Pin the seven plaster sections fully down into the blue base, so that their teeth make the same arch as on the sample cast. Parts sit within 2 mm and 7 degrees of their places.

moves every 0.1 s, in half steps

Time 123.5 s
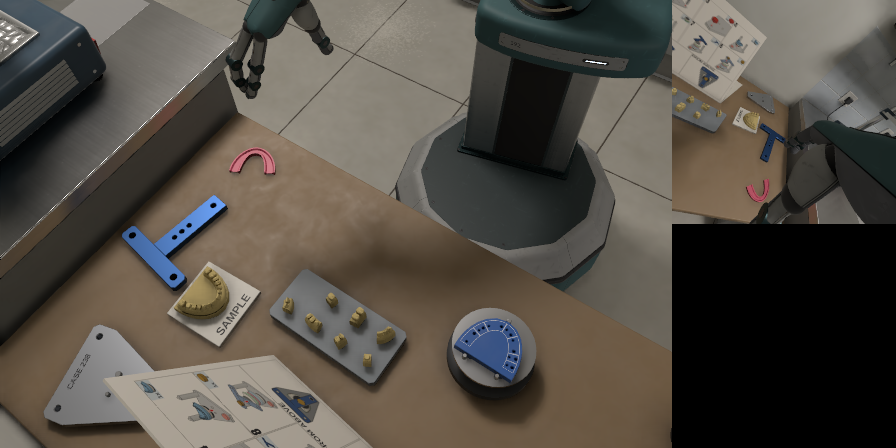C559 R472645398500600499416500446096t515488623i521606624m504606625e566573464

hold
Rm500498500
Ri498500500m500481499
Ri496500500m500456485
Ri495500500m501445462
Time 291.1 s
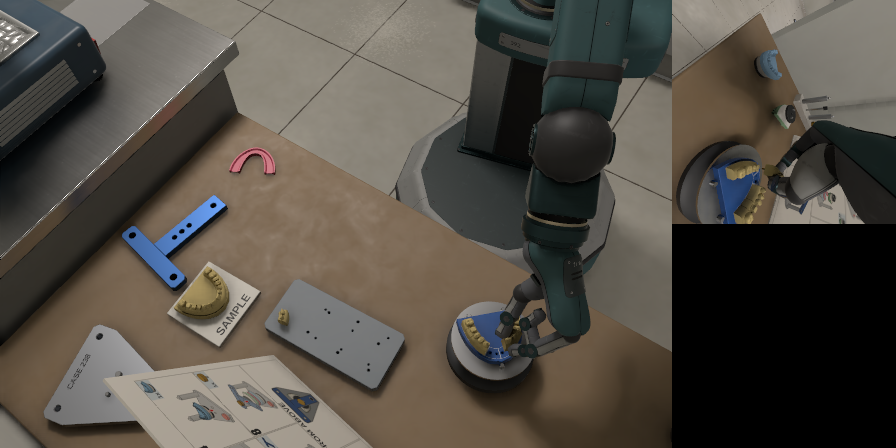C559 R535675314448584484544510411002t515534624i516557625m507545563e564587423

R500522500
R500516500
R500510500500500500500
R501504502
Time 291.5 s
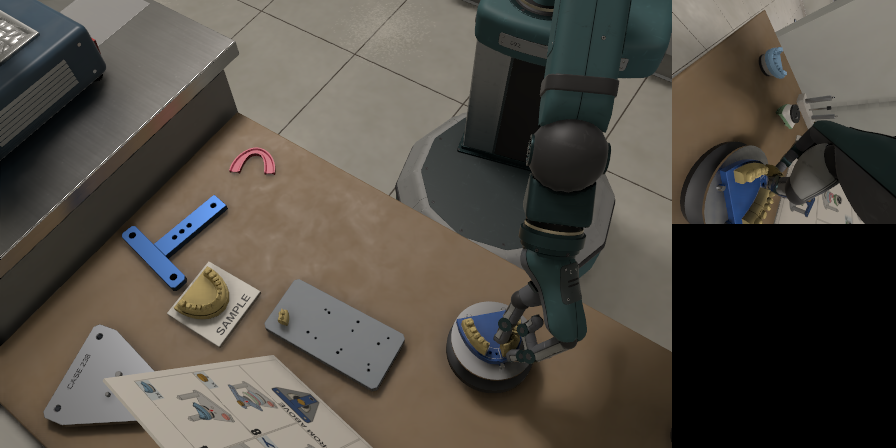C559 R535679313448584483544510411002t515534624i516557625m507545563e564588422

R501502504
R500502503
R500502500
R500504500
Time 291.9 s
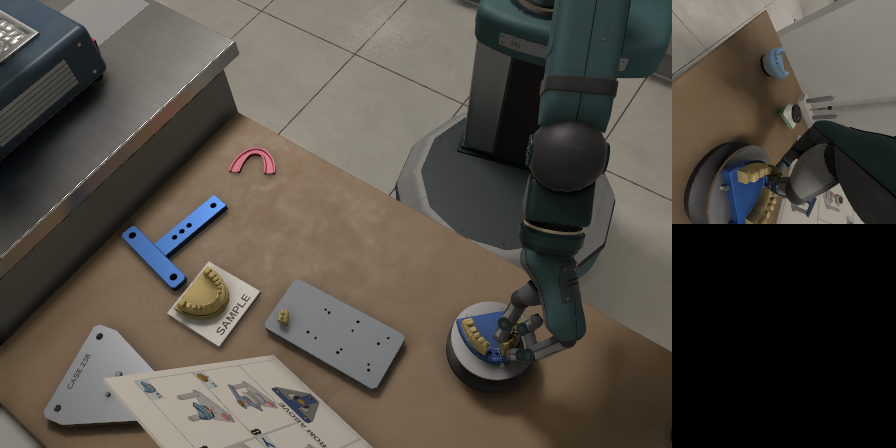C559 R535680314448584483544510411002t515534624i516557625m507545563e564588422

R500504500
R500506500
hold
hold
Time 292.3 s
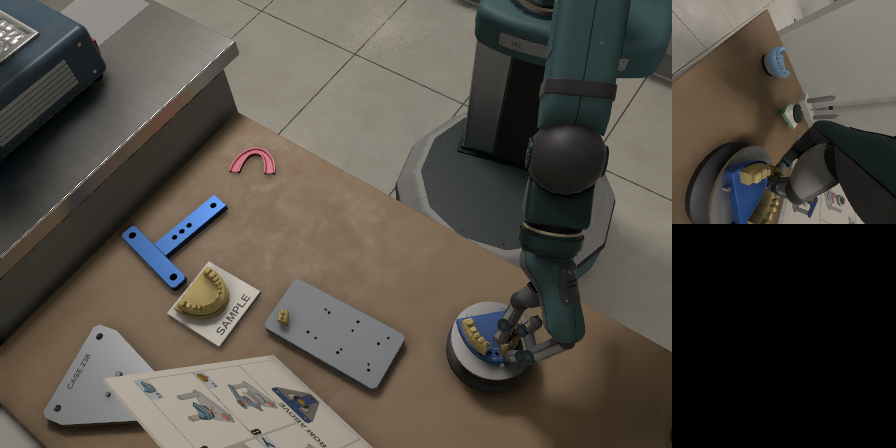C559 R535681314448584483544510411002t515534624i516557625m507545563e564588422

hold
hold
Rt502510498
hold
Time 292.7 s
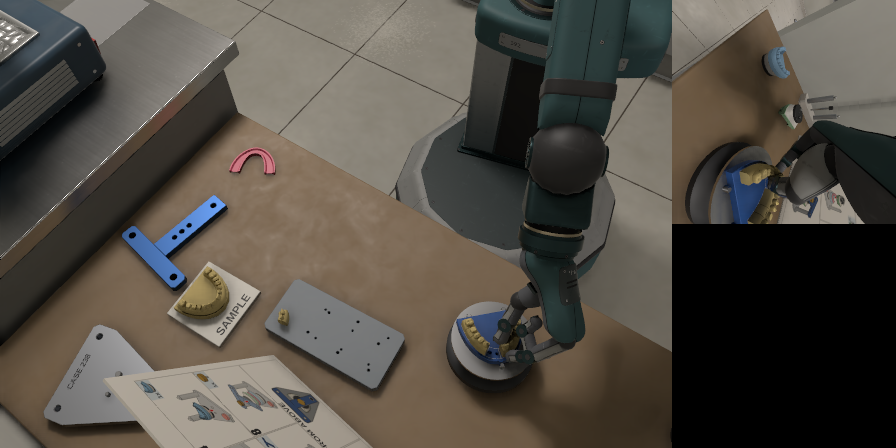C559 R535681314448584483544510411002t516534624i516557625m507545563e564588422

hold
hold
R500504500
R500508500
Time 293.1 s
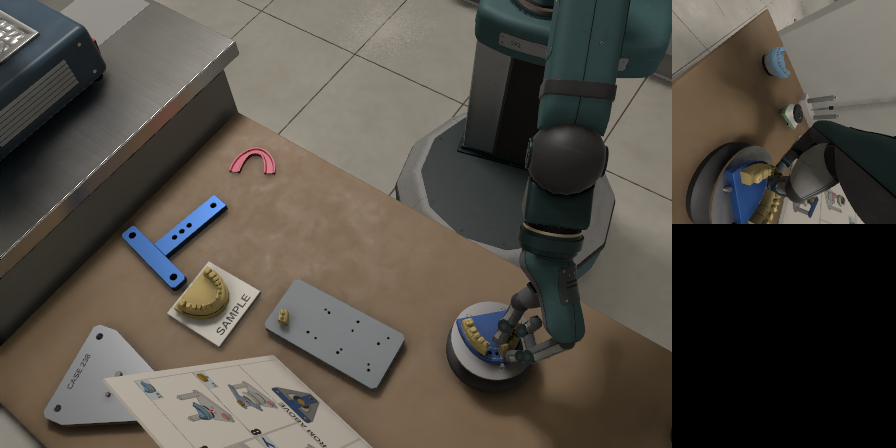C559 R535681314448584483544510411002t516534625i516557625m507545563e564588422

R500508500
R500506500
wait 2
Rt501507498i501493498
Rt500502499i500498499
Rt500499500i500501500
Rt500497500i499503500
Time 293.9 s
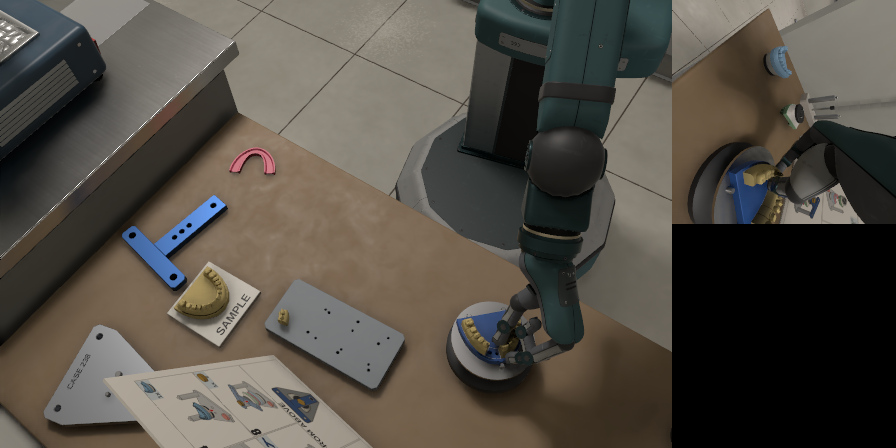C559 R535682314448584483544510411004t515533624i516558626m507545563e564588421

Rt500495500i499505500
Rt500494500i499508500m500498503
Rt500497500i499506500m500498505
Ri500503500m499499508
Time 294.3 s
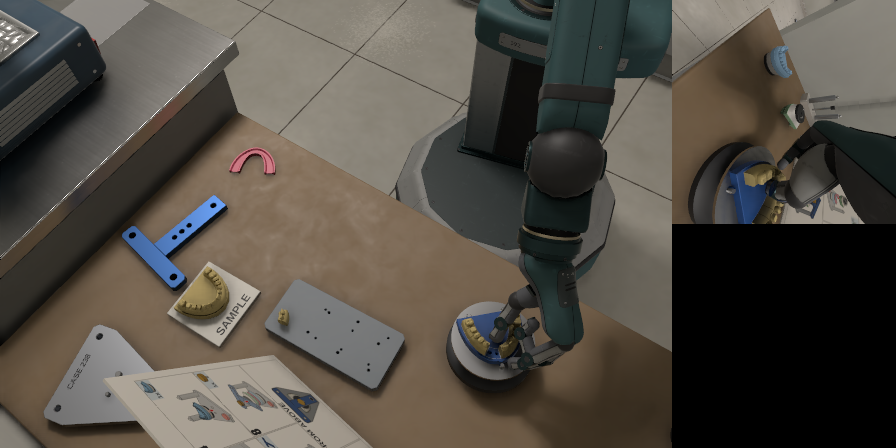C559 R535682314448584483544510411012t515527624i515565626m507543566e564588421

Rt500501500
Rm500500504
Rm500500502
Rm500500502
Rm500500502
R500498500m500501502
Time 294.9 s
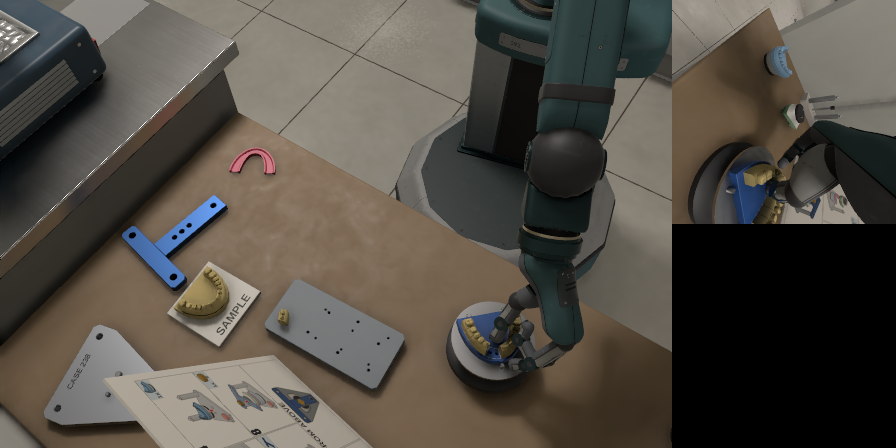C559 R535682314448584483544510411011t515528624i515566626m506543573e564588421

R500488500
R500476500
R500466500498504497500
R500466500497508492500
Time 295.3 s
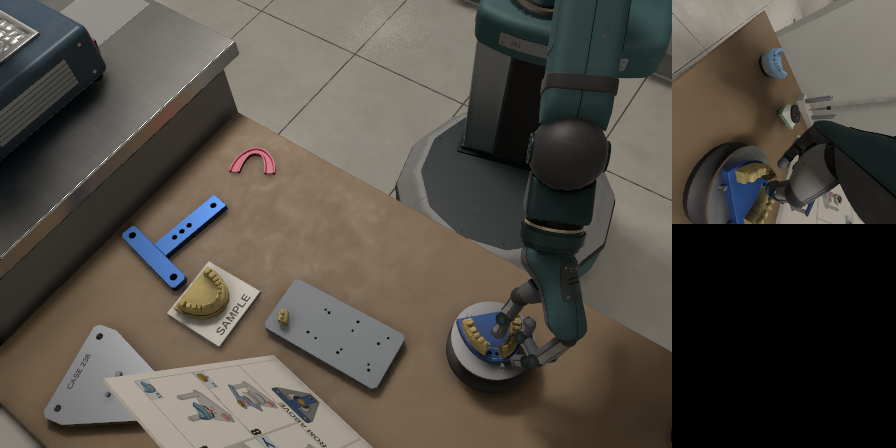C559 R535678314448584483543509410012t515528624i515566626m506544574e564587423

R498476501495516486500
R497492502494522482500
R495498503494526477500
R495500503493528476500
